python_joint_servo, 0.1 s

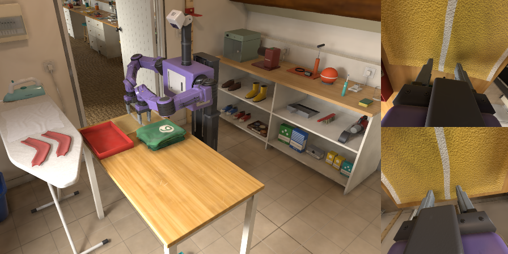R joints 56 85 109 142 -72 -100 -2, 322 -270 840, 0 0 -100, 100 0 0, 56. L joints 84 4 83 104 -66 -102 43, 327 -95 839, 0 0 -100, -100 0 0, 56. Torso joints 701. Base. Camera 1084 1422 1763, -52 -69 -50, -80 60 0
right.servo_j([0.985, 1.486, 1.896, 2.480, -1.265, -1.748, -0.036])
right.gripper.move(0.056)
left.servo_j([1.468, 0.074, 1.454, 1.819, -1.154, -1.777, 0.743])
left.gripper.move(0.056)
torso.move(0.701)
base.move(0.000, 0.000, 0.000)

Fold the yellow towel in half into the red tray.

right.servo_j([0.960, 1.475, 1.869, 2.466, -1.326, -1.712, -0.050])
left.servo_j([1.446, 0.072, 1.434, 1.813, -1.190, -1.755, 0.733])
